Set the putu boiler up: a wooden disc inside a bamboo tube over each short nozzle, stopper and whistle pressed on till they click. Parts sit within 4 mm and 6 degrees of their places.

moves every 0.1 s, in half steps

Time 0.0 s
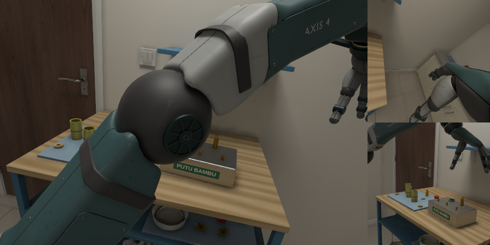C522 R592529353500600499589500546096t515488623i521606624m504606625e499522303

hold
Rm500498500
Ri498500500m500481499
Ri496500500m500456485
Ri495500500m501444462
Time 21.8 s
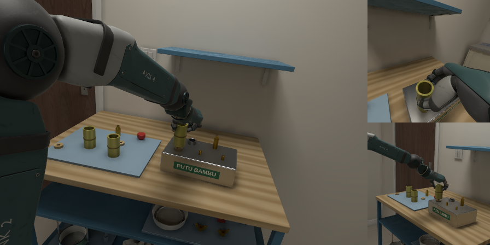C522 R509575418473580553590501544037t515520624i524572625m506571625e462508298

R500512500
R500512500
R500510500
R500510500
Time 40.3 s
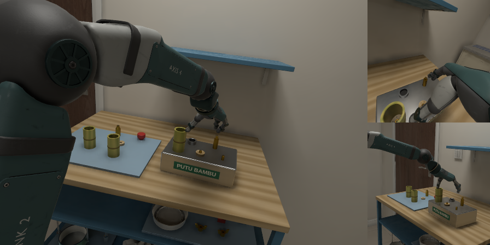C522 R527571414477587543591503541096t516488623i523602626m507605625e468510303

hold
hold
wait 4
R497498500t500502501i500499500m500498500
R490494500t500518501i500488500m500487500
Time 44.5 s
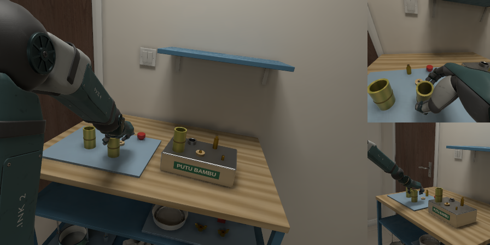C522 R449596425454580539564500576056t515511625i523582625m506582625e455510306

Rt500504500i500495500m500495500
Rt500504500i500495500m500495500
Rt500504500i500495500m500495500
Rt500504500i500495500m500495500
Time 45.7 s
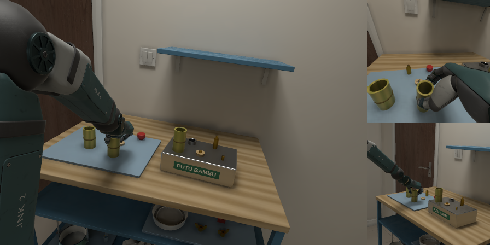C522 R449596425454580539564500576037t516520624i524572625m506572625e455510306

R501478498
R511462493500502500500
R523450488500504500500
R544444474500508500500
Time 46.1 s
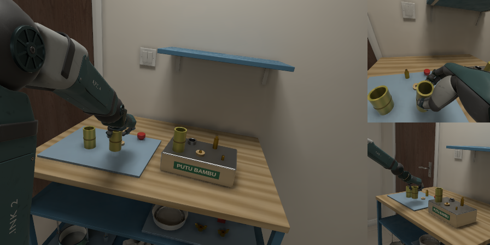C522 R452588424455580540566500575037t515520624i524572626m506571625e455508302

R564442462500514500500
R578444452500516500500
R585448450500518500500
R587450450498520499500
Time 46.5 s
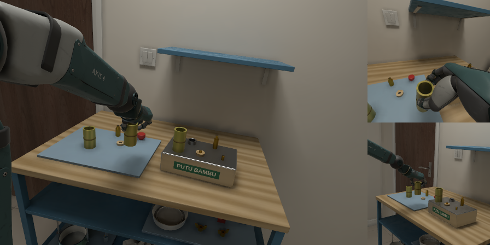C522 R469576414460580546575500566037t515520624i524572626m506571625e455506289

R589450451498520499500
R591448455500522500500
R595448459500522500500
R597452463498522499500
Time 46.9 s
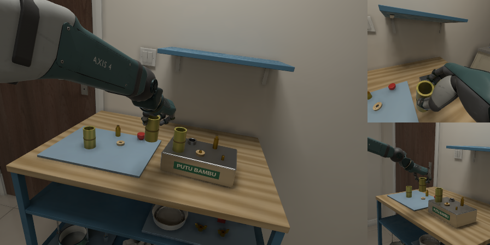C522 R485566406467580551584500555037t515520624i524572626m506571625e454506280

R601454469498522499500
R605458480500522500500
R607466492500522500500
R603486510500518500500
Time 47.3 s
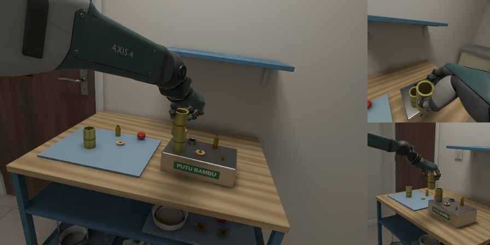C522 R509557403476580555592500539037t515520624i524572626m506571625e454506281

R595506523500514500500
R583530534500510500500
R571550540501508498500
R550562533
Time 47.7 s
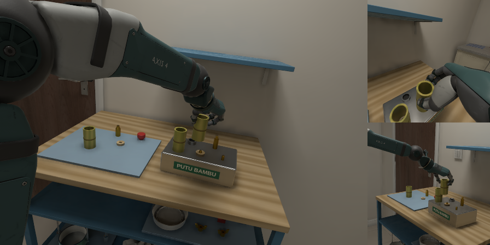C522 R525564410480580557594500533037t515520624i524572626m506571625e462507293

R528562523t502522495i498488497m501490497
R512546510
R506530502
R503516500
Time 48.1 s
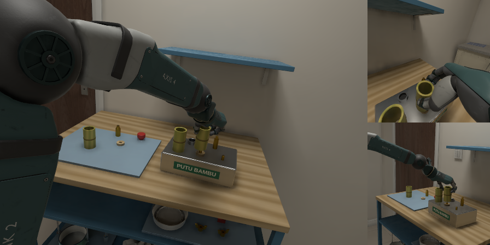C522 R527573413481580557595500533037t515520624i524571626m507571625e466509299

hold
hold
hold
R500500500496498499500
R500500500488492495500
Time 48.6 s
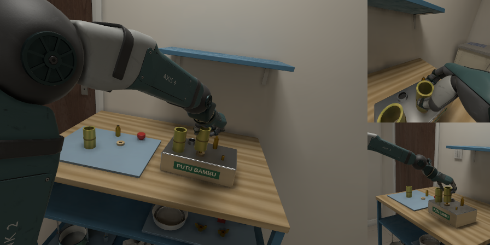C522 R528574413480581555594500534037t515520624i524571626m507571625e466509299

R500502500488490495500
R500508500
R500512500
R500512500
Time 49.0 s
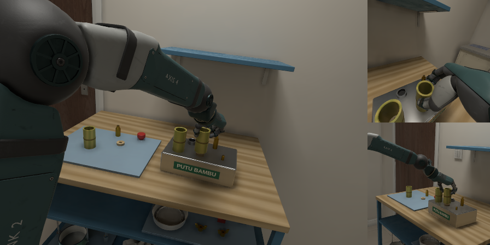C522 R528575412480584551593500537037t515520624i524571626m507571625e467509300

R500510500500500500500
R501510498
R501512498
R500512500
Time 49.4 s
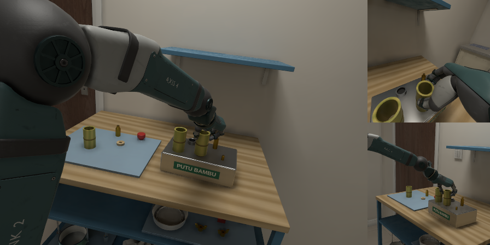C522 R528577412480584551593500537037t515520624i524571626m507571625e467509301

R500512500
R500508500
R500504500
hold
hold
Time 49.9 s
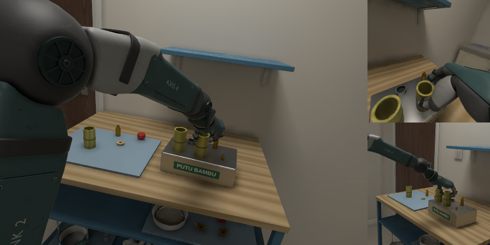C522 R528579412480584551593500537037t515520624i524571626m507571625e468509301

Rt502513498i499493499m500494499
Rt500502500i500499500m500499500
Rt500498500i500502500m500502500
Rt500497500i500504500m500504500
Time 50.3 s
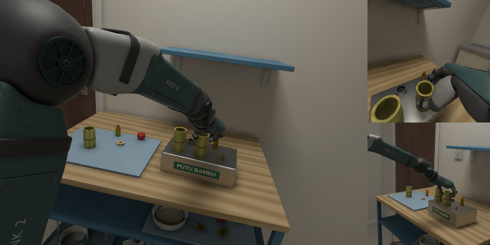C522 R528579412480584551593500537040t516518625i524573626m507572625e468509301

Rt500494500i500508500m500508500
Rm500507500
Rt499497500
Rt499500500i499501500
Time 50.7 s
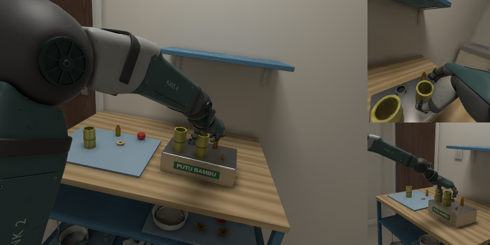C522 R528579412480584551593500537052t515513625i524580626m507580625e468509301

R500496500
R500490500t500501500
R500482500
R500472500
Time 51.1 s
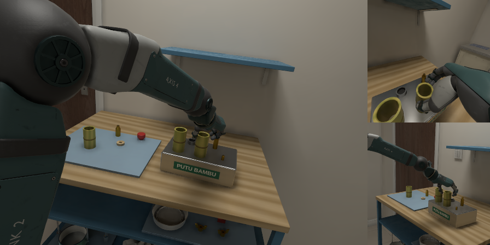C522 R528577412480584551593500537052t515513625i523580626m507580625e467509301

R500468500
R500474500
R500484500
hold
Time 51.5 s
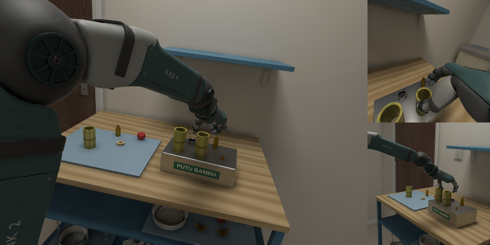C522 R528572412480584551593500537052t515514625i523580626m507580625e466509300

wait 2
Rm499499500
Rt500496501i499506501m499491496
Rt500487501i496515501m498477484
Rt500479499i494522499m499468466
Rt500479498i493519497m500474456
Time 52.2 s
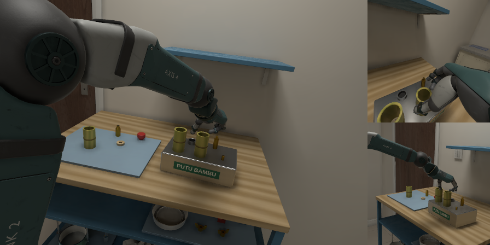C522 R528572412480584551593500537057t515506626i521591627m505564615e466509300

Rm501486470
hold
Rm501499494
Rm500500495
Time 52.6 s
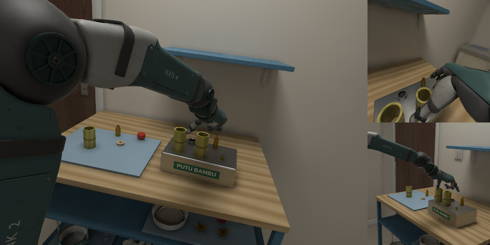C522 R528572412480584551593500537071t515488623i515605624m506543578e466509300

R497500500t500514501i500491501
R488500505500496500500t500516500i500489502
R473500514500494500500t500515497i500487500
R454500524500490500500t500510492i500487492
